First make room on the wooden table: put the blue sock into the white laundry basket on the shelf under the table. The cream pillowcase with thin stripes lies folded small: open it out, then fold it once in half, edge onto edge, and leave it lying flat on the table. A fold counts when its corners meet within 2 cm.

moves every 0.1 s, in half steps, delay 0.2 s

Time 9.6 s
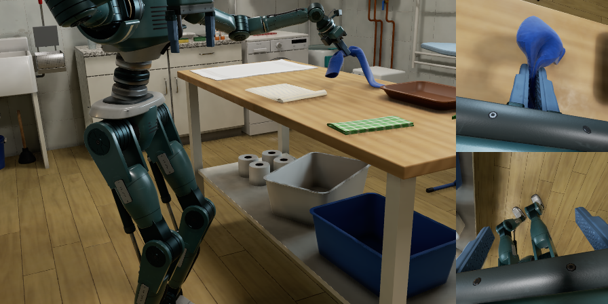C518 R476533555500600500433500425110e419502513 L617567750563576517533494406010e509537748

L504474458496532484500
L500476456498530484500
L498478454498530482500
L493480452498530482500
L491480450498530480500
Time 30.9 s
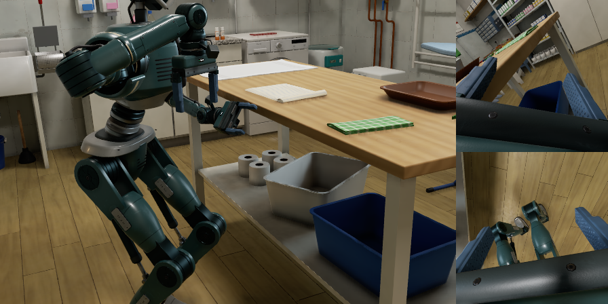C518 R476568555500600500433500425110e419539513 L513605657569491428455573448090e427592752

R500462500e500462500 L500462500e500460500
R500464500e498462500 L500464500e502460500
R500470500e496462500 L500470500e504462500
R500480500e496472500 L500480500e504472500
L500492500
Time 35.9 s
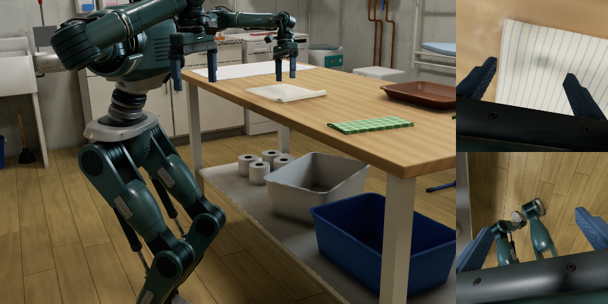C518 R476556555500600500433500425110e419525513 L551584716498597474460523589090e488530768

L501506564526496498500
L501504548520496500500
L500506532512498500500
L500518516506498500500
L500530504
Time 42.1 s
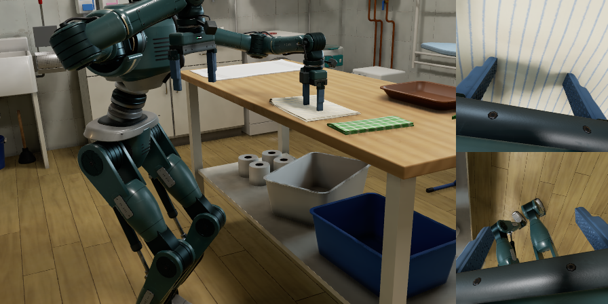C518 R476555555500600500433500425110e419525513 L569600663501600500530500404090e527553726

hold
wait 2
L500516490500496502500
L502516484500492502500
L502516482498490502500
L502516484500492502500
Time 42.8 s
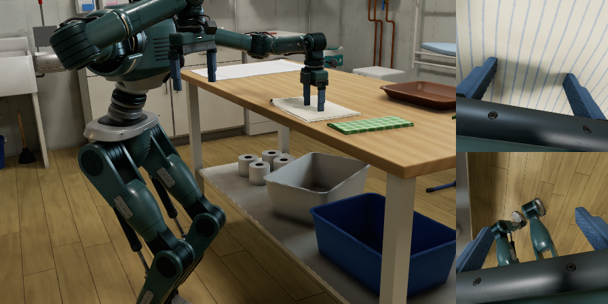C518 R476555555500600500433500425110e419525513 L569600662501600500531500405090e527553724

L500516490500496502500
hold
hold
L498496498500500502490
L498476498500500502490
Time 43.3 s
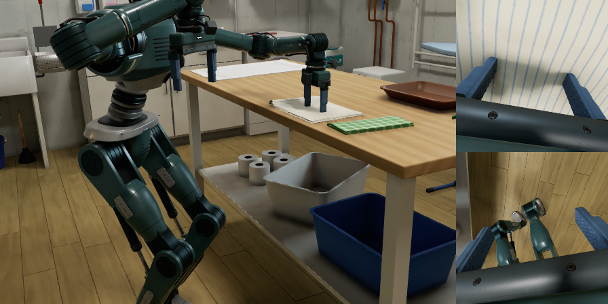C518 R476555555500600500433500425110e419525513 L570600659501600500536499407090e528553722

L500450498498500500490
L498436498498500500480
L488450480496502502500
L476468458492504504500
L467472438490504506500
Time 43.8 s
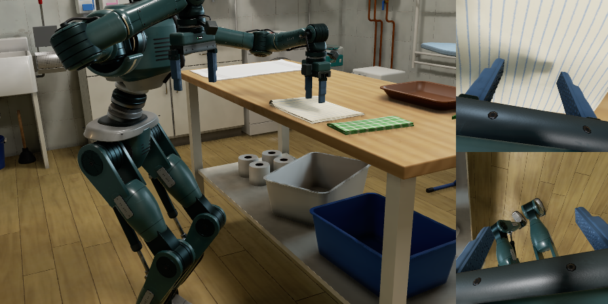C518 R476555555500600500433500425110e419525513 L569590658500600499536499407068e529550721

L463466420488504506500
L463466410e517476448
L465472410498502500500e517472440
L469478410502504496500e513482428
L471488408506508490500e511474418
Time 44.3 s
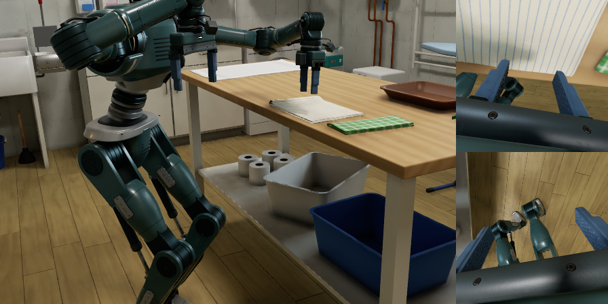C518 R476556555500600500433500425110e419525513 L560581640496599491533493406060e533547711

L479500414512510482500e507462418
L487508426516512476500
L499514444516516474500
L510518462514518474500
L518518478510520476500
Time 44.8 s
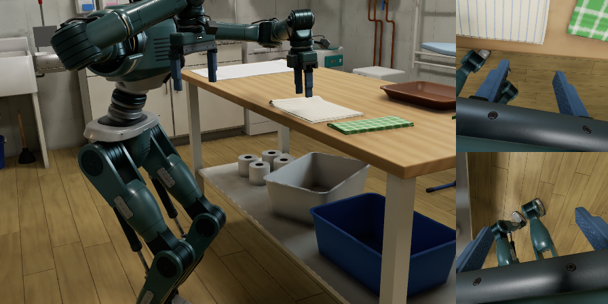C518 R476555555500600500433500425110e419525513 L554579616508600499525497403060e535539690

L522518490506524478500
L526518502504528480500
L528518512504530484500
L524516522502532492500
L518516530502534500500
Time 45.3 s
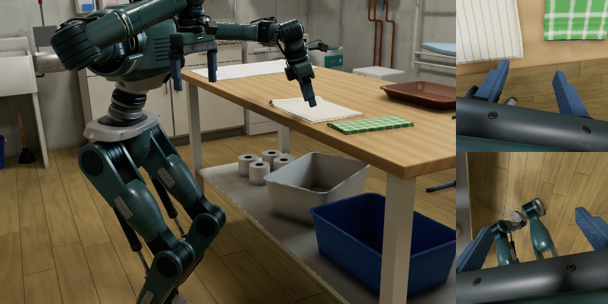C518 R476556555500600500433500425110e419525513 L559583611531595504504503400060e534538684

L512512532500532510500
L504506530500528518500
L496500524500522526500
L492496518502518530500
L490496510504512528500
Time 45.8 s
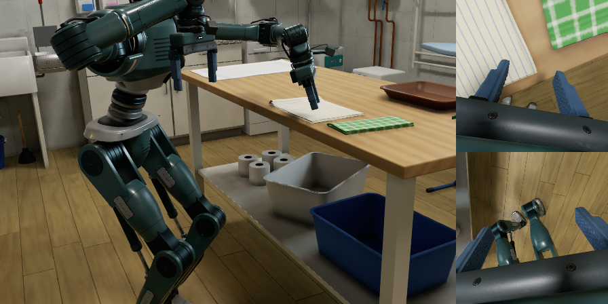C518 R476556555500600500433500425110e419525513 L563587618528596496474504404060e535539695

L490494500504508526500
L492494496504504520500
L494498496504502514500
L498512496
L500528498502500502500
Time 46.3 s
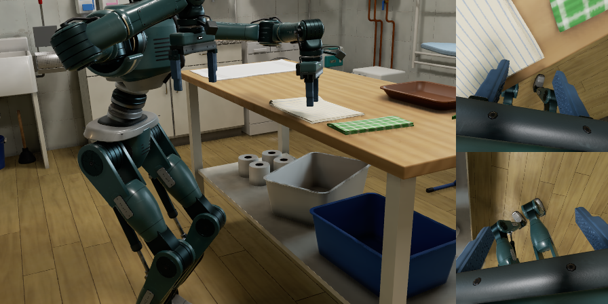C518 R476556555500600500433500425110e419525513 L561586620503600498463499407060e535538693

L500536500
L500536500
L500536500
L500534500
L500532500
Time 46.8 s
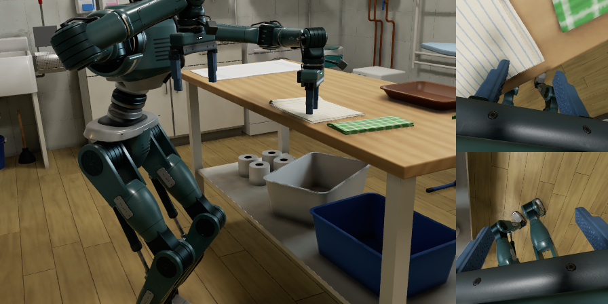C518 R476556555500600500433500425110e419525513 L560593620500600499463499407060e535542691

L500528500
L500518500
hold
hold
hold
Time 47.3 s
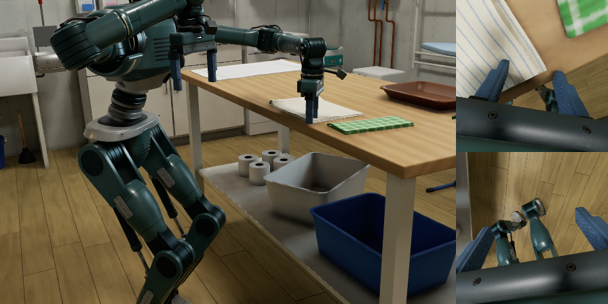C518 R476555555500600500433500425110e419525513 L560599620500600500463500407060e534544691

L500506500498500502460
L500502500498500502460
L500502500498500500460
L498502500498500500460
L498504500500500502460
hold
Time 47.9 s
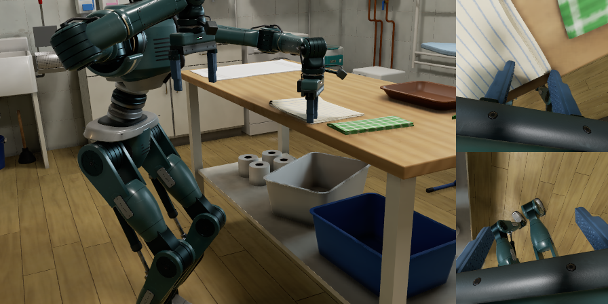C518 R476556555500600500433500425110e419525513 L561599620501600500463500407041e534544691

hold
hold
hold
hold
hold
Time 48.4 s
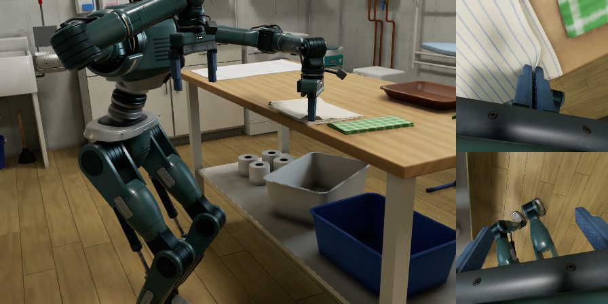C518 R476556555500600500433500425110e419525513 L560599620500600500463500407002e534544691

L492486518500492500500
L484468540500484500500
L481452556500478500500
L477446562500476500500
L475446564500476502500
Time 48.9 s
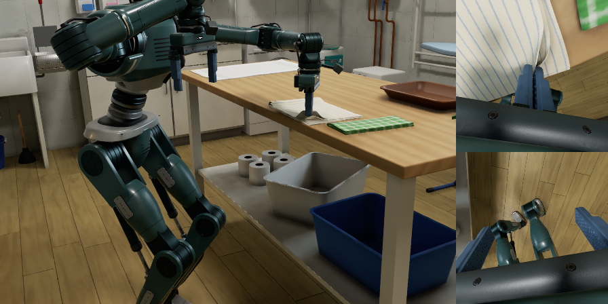C518 R476556555500600500433500425110e419525513 L558594626500600500470500405002e535543696

L477448562502476502500
L481454552502480500500
L486466538502486500500
L492484520500492502500
L498496506
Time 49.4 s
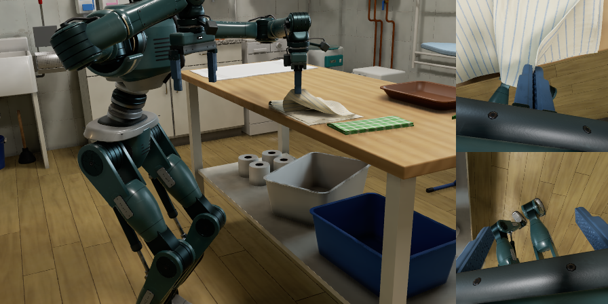C518 R476556555500600500433500425110e419525513 L552581642501600499491499400002e533538713

hold
hold
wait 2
L508510482500508500500
L516522462500518500500
L521534448500524500500
